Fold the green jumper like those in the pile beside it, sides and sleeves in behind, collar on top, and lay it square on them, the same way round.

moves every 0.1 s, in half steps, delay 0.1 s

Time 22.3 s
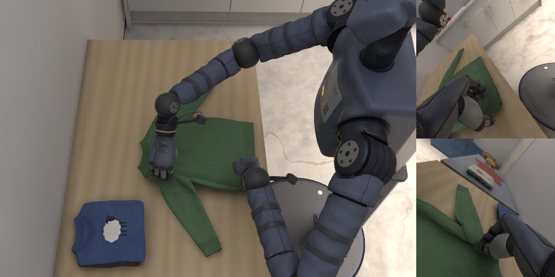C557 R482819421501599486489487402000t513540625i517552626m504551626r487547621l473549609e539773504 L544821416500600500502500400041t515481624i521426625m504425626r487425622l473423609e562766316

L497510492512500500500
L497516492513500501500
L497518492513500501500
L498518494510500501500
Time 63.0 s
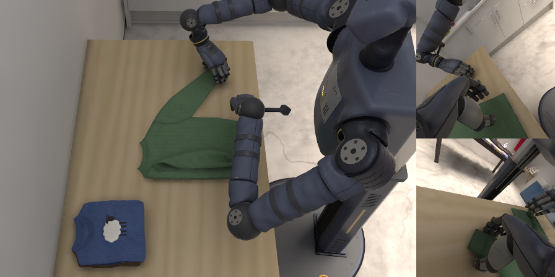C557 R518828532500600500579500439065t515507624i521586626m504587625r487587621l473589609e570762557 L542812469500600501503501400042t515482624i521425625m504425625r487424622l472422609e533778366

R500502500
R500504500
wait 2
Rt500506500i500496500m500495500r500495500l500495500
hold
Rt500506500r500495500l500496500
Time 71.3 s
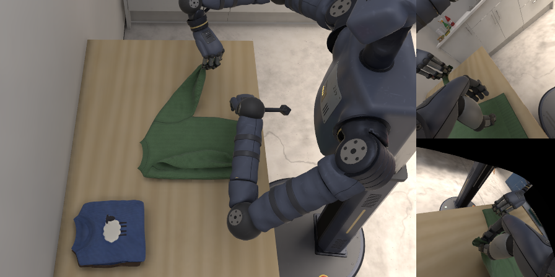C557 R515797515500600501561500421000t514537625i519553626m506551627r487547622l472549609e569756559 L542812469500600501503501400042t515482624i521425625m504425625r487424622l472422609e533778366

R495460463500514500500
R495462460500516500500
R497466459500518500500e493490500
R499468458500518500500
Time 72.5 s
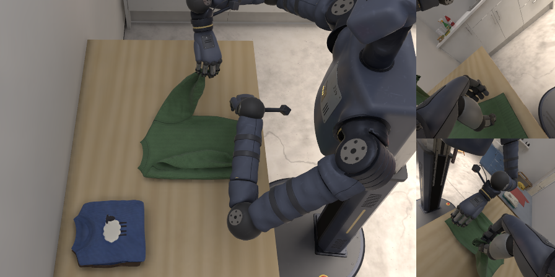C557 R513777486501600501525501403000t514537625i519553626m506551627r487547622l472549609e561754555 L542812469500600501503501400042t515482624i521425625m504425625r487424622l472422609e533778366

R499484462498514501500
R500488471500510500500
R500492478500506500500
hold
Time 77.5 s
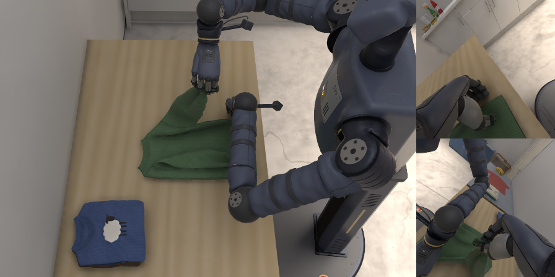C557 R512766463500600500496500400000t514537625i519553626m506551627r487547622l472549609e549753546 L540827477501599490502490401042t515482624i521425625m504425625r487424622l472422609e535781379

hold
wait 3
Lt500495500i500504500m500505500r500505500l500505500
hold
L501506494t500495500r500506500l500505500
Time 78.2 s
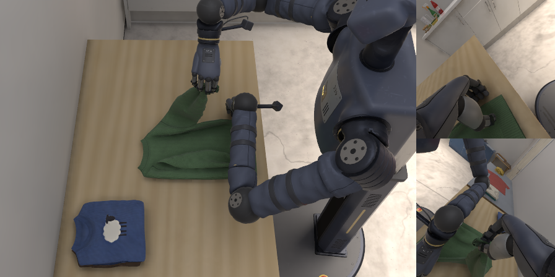C557 R512766463500600500496500400000t514537625i519553626m506551627r487547622l472549609e549753546 L540827477501600490502490401039t515480624i521426625m504427625r487427622l472425609e535781379

L500506493t500496500i500504500m500505500r500506500l500505500
L500506493t500496500i500504500r500506500l500505500
L500506493t500496500i500504500m500505500r500506500l500505500
L500506493t500496500i500504500m500505500r500506500l500505500
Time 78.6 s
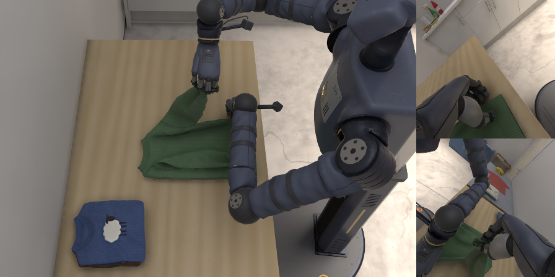C557 R512766463500600500496500400000t514537625i519553626m506551627r487547622l472549609e549753546 L540827477501600490502490401029t515475624i521429625m504433625r487434622l472431609e535781378

L500506493t500495500i500504500m500505500r500506500l500505500
L499506491t500495500i500505500m500505500r500506500l500506500
L499506491t500495500i500505500m500505500r500506500l500506500
L500508493t500495500i500505500m500505500r500506500l501506500
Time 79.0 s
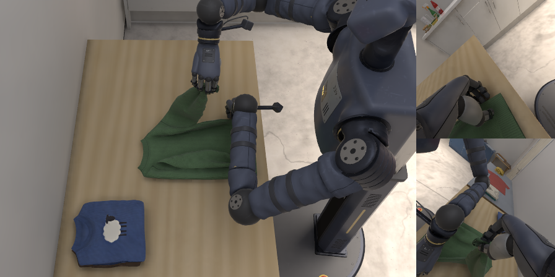C557 R512766463500600500496500400000t514537625i519553626m506551627r487547622l472549609e549753546 L540827476501600490502490401019t515469625i521433625m504439625r487442622l472437609e535781377

L500506493t500495500i500505500m500505500r500506500l501506500
L500506493t500495500i500505500m500505500r500506500l500506500
L500506493t500495500i500505500m500505500r500506499l500505500
L500506493t500495500i500506500m500505500r500505499l500506500
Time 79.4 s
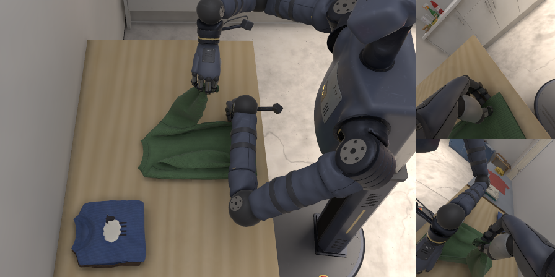C557 R512766463500600500496500400000t514537625i519553626m506551627r487547622l472549609e549753546 L540827475501600490502490401007t515464625i521437626m504445625r487449622l472445609e535781376

L500506493t500495500i500506500m500505500l500505500
L500506493t500495500i500506500m500505500
Lt500493500i500506500m500505500
Li500507499
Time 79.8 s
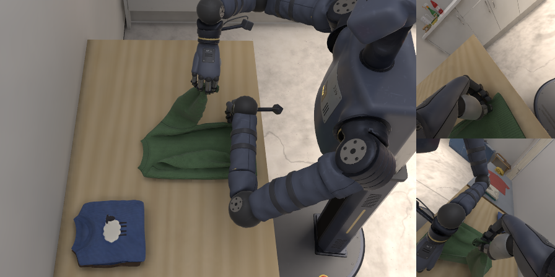C557 R512766463500600500496500400000t514537625i519553626m506551627r487547622l472549609e549753546 L540827474501599490502490401000t515461626i521443626m503449626r487453621l472450609e535781376

Lt500494499i500508499
Lt499497498i500508498
Lt499495498i499506498
Lt500487496i499505498m501504498
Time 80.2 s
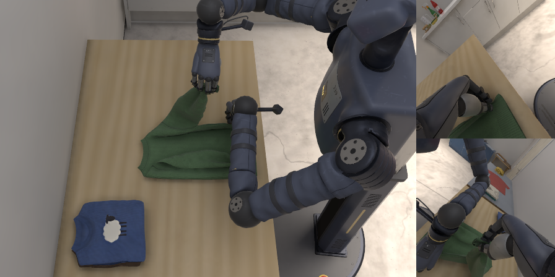C557 R512766463500600500496500400000t514537625i519553626m506551627r487547622l472549609e549753546 L540828474501599490502490401000t516462626i522447626m503451627r487453621l472451609e535781376

L501506497t500481495i499506498m501505498
L501506497500500500500t500480494i499508497
hold
Lm501506497
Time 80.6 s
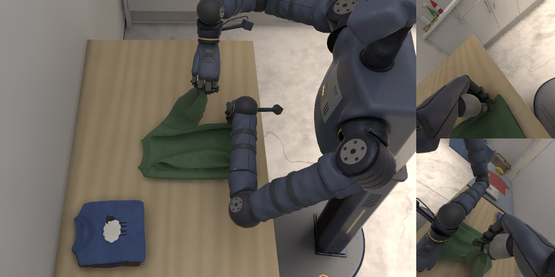C557 R512766463500600500496500400000t514537625i519553626m506551627r487547622l472549609e549753546 L540827474501600490502490401000t516460626i522446627m503451627r487453621l472451609e535781376

R500500500 L502506499500500500500t501475491i498512495m501507496
R501500497500502500500 L501502497503500501500t502467486i498517493m501510495
R501500494500504500500 L501498497507500500500t502466486
R500500493500504500500 L499492496510500501500
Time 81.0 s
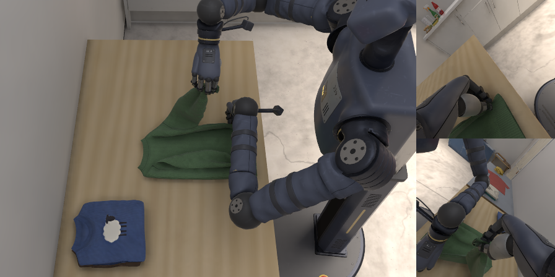C557 R512766463500600500495500400000t514537625i519553626m506551627r487547622l472549609e549753546 L540827474501600493502493400000t516458626i522444627m502452626r487453621l472451609e535782374

R501500487500506500500e494492499 L502488492513500501500
R502500482502506499500e492494496 L502484489517500501500
R502500482502508499500 L501486487517500501500
R504502481500508500500 L500488486517500501500
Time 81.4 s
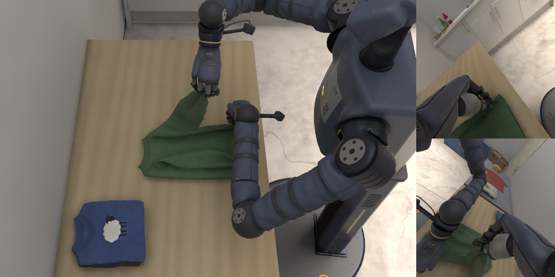C557 R512766459501600500490500401000t514537625i519553626m506551627r487547622l472549609e547752544 L541824472500600504502504400000t516457625i522444627m502453626r487453621l472451609e537782367

R504504481498508501500 L502490484517500501500
R502504482500508500500 L502490484516500499500
R501504480500508500500 L501494483516500499500
R503504479500508500500 L500494481517500501500
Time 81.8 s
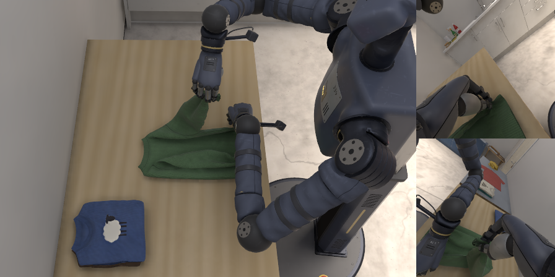C557 R513767455500600500484500401000t514537625i519553626m506551627r487547622l472549609e546753542 L541822469500599517502517401000t516456625i522444627m502453626r487453621l472451609e541783358

R505504478500508500500 L501496480514500500500
R505504478500508500500 L502500482514500500500
R501506480500510500500 L502502482514500500500
R501508480500510500500 L502504482514500500500
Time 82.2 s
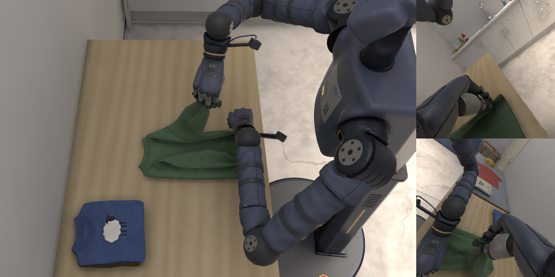C557 R513768450501600500477500403000t514537625i519553626m506551627r487547622l472549609e544754540 L541822466499596528502528404000t516456625i522443627m502453626r487453621l472451609e545783349

R504508481500508500500 L502504482514500500500
R504508481500508500500 L501506480514500500500
R502510482501510502500 L501506480514500500500
R502510482500508500500 L501508483514500500500
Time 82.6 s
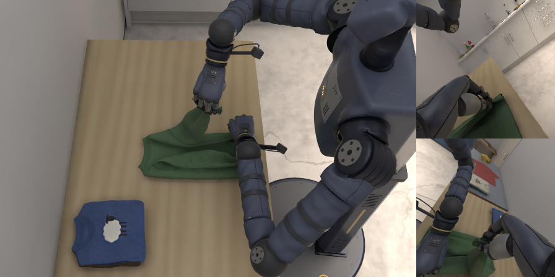C557 R514770446500600500470500404000t514537625i519553626m506551627r487547622l472549609e543755537 L541823462499592538502538408000t516456625i522443627m502453626r487453621l472451609e548781342

R502510482500508500500 L501508483512500500500
R502508484500508500500 L500508486510500501500
R501506487 L500506488507500500500
R502506492498502501500 L502504492504500499500
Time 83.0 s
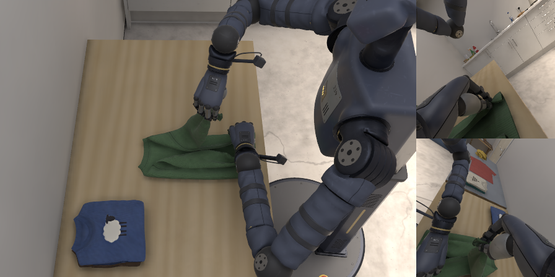C557 R514772443501600500466500406000t514537625i519553626m506551627r487547622l472549609e542757535 L542824459499589545502545411000t516456625i522443627m502453626r487453621l472451609e549779338

R501504494 L500502493503500501500
R502500499500502500500 L501502497
hold
R500500500
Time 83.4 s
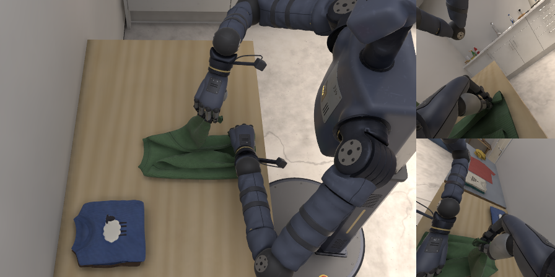C557 R514772442500600500465500406000t514537625i519553626m506551627r487547622l472549609e542757534 L541825458499589546502546411000t516456625i522443627m502453626r487453621l472451609e549778337

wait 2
R502498506500498500500
R503494515500494500500
R502492525500490500500 L501498502
R504490531500486500500
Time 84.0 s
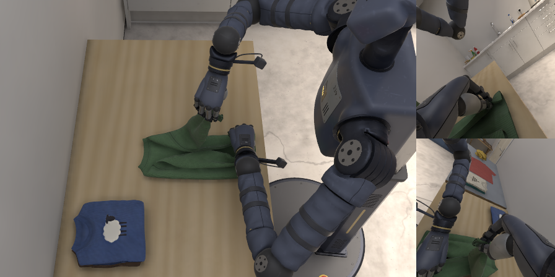C557 R515772444500600500468500405000t514537625i519553626m506551627r487547622l472549609e543756537 L541825458499589546502546411000t516456625i522443627m502453626r487453621l472451609e549778337

R504490538500484500500
R504490543500482500500 L500498500
R504492546500482500500
R504494546500482500500 L499498503
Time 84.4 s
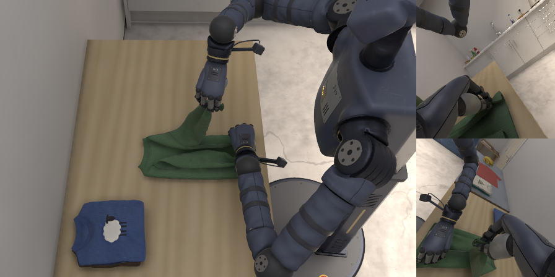C557 R515770453500600500480500402000t514537625i519553626m506551627r487547622l472549609e548755543 L542824458499589546502546411000t516456625i522443627m502453626r487453621l472451609e549778337

R502496547500482500500 L499500503498500501500
R502498547502482499500
R504500546502482499500 L501498502
R505504544500482500500 L501498502499500498500
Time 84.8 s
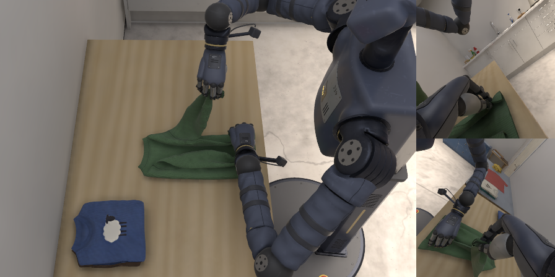C557 R516769463500600500494500400000t514537625i519553626m506551627r487547622l472549609e552753549 L541824459499589546502546411000t516456625i522443627m502453626r487453621l472451609e549779337

R504506546500482500500 L499498503
R502508547500482500500 L499498503498500501500
R504510546500484500500
R504510546502484499500 L501500502
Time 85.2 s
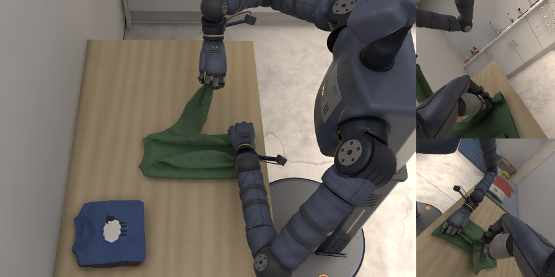C557 R517770473500600500507500400000t515537625i519553626m506551627r487547622l472549609e558753554 L541824459499589545502545411000t516456625i522443627m502453626r487453621l472451609e549779338

R503510544502482499500
R503512544500482500500 L499500503499500498500
R503514544500482500500
R503514544502482499500 L499500503498500501500
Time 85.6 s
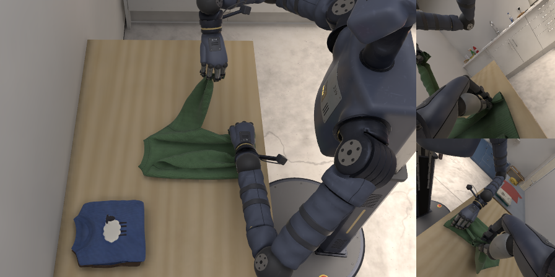C557 R517773483500600500520500402000t515537625i519553626m506551627r487547622l472549609e562753557 L541824460499590545502545410000t516456625i522443627m502453626r487453621l472451609e549779339

R503516544502484499500 L501500502498500501500
R503518541500486500500
R502522539500486500500
R502522539500486500500 L501498502497500499500
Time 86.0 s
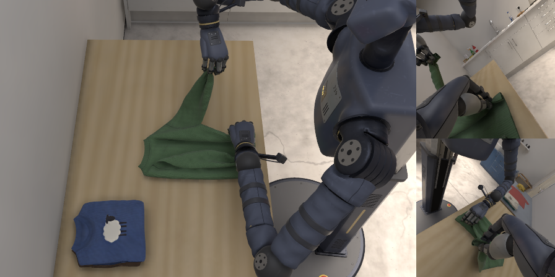C557 R518777492500600500532500405000t515537625i519553626m506551627r487547622l472549609e566753559 L541824460499590544502544410000t516456625i522443627m502453626r487453621l472451609e549780339

R501522535500486500500
R502520528503488501500
R502516521503490501500 L498500501
R500512514500494500500
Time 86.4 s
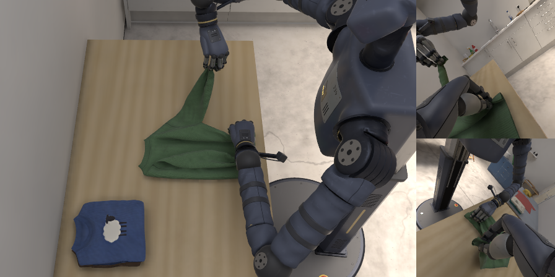C557 R518781499500600501541501409000t515537625i519553626m506551627r487547622l472549609e568753560 L542824460499590543502543410000t516456625i522443627m502453626r487453621l472451609e549780339

L500500500
hold
hold
hold
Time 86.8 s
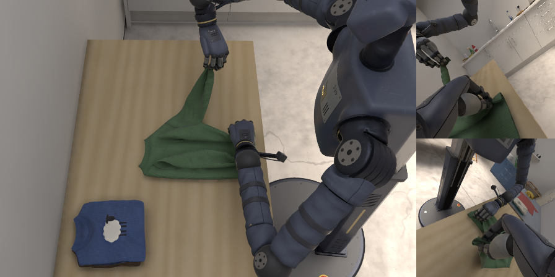C557 R518783501500600500543500410000t515537625i519553626m506551627r487547622l472549609e569753560 L541824460499590543502543410000t516456625i522443627m502453626r487453621l472451609e549780340

hold
R501504504500498500500 L500498500498500501500
R499508510500496500500 L499496503496500501500
R498514518500494500500 L500494507494500499500
R497520524500492500500 L499494510493500500500
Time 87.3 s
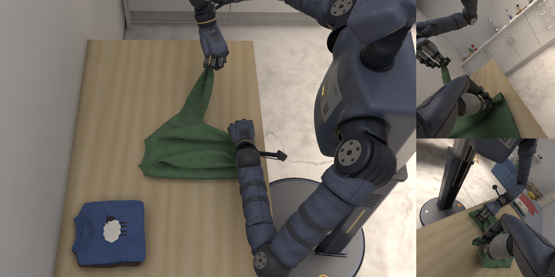C557 R517784503500600500545500411000t515537625i519553626m506551627r487547622l472549609e569753560 L541823461499592540503540408000t516456625i522443627m502453626r487453621l472451609e549781341

R496524527500490500500 L500494512491500501500
R494526528500488500500 L500492512490500499500
R494528530502488499500 L500494512490500499500
R494530530502490499500 L499494513490500499500
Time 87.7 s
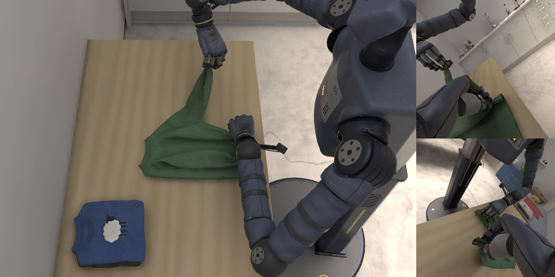C557 R516790509500600500552500415000t515537625i519553626m506551627r487547622l472549609e569754560 L541822463499594534502534406000t516456625i522443627m502453626r487453621l472451609e547782345

R493530529500490500500 L498496511488500500500
R494528528501488502500e498498501 L499496513488500500500
R494530528501488502500 L500496512490500499500
R494530528500490500500 L500496512491500501500
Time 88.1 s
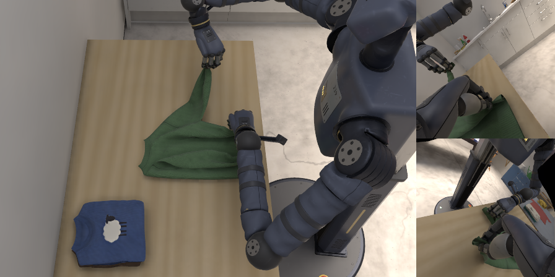C557 R515797515500600500559500420000t515537625i519553626m506551627r487547622l472549609e569755560 L541821465500597526503526403000t516456625i522443627m502453626r487453621l472451609e544783350

R493530526500490500500 L499500513489500502500
R493530526500492500500 L499500513488500500500
R493532526502494499500 L499500513490500499500
R493532526500494500500 L500502514490500499500
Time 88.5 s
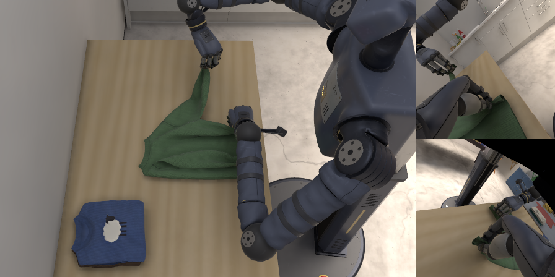C557 R513804521501600500564500423000t515537625i519553626m506551627r487547622l472549609e569756559 L541821468499598518503518402000t516456625i522443627m502453626r487453621l472451609e542783356

R492532524501492502500 L502502513490500499500
R492532524501492502500 L500502512490500499500
R492532524500492500500 L499502513488500500500
R492532524500492500500 L499504513488500500500
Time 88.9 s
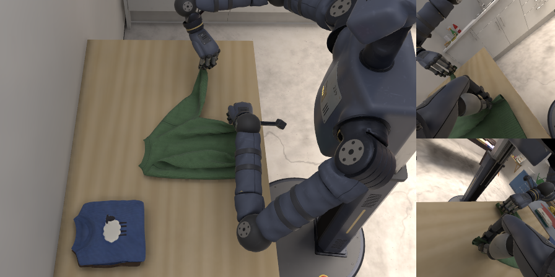C557 R512811527500600500568500427000t515537625i519553626m506551627r487547622l472549609e567758557 L541822471499599510503510401000t516456625i522443627m502453626r487453621l472451609e539783362

R492532524500494500500 L500504514488500500500
R493532526502494499500 L500504514488500500500
R495532525 L499504513490500499500
R495530525501498502500 L500504512493500500500
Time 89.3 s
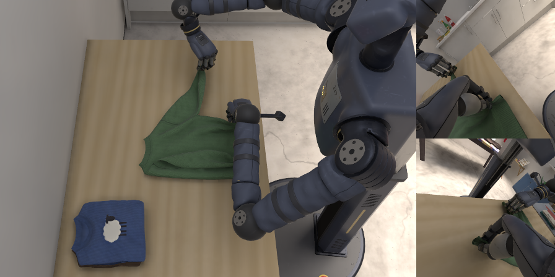C557 R510818532501600500572500430000t515537625i519553626m506551627r487547622l472549609e565759555 L540823473499600502503502400000t516456625i522443627m502453626r487453621l472451609e537783369

R497528524 L500506512494500499500
R496524519 L501506509494500499500
R497518514 L500506507496500501500
R498512511 L501504504496500501500
